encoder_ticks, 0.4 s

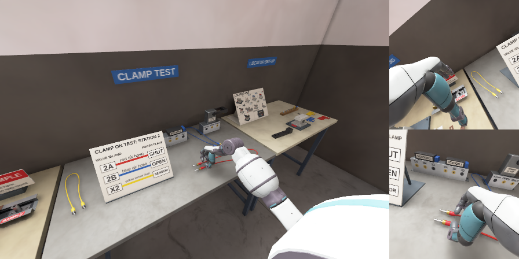R joints 14 34 8 100 48 -68 15, 643 -421 38, 5 37 -93, 99 -14 0, 11, tips 24 36 133, 26 80 135, 8 54 93. L joints 84 78 -70 119 59 -63 47, 649 395 340, 15 0 -99, -99 0 -15, 119, tips 21 14 152, 30 -130 154, 6 -130 154. Torso joints 561. Base. Head -30 32. Camera 116 -45 703, 73 -42 -54, -50 -86 0
2212,2432,2135,3189,2591,1269,2216,11,24,36,133,26,80,135,8,54,93,3008,2933,1250,3397,2718,1336,2577,119,21,14,152,30,-130,154,6,-130,154,561,0,0,2048,1705,2417

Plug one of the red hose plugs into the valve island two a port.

2190,2423,2118,3178,2607,1297,2171,17,24,32,133,25,84,135,8,54,92,3008,2933,1250,3397,2718,1336,2577,119,21,14,152,30,-130,154,6,-130,154,561,0,0,2048,1705,2417
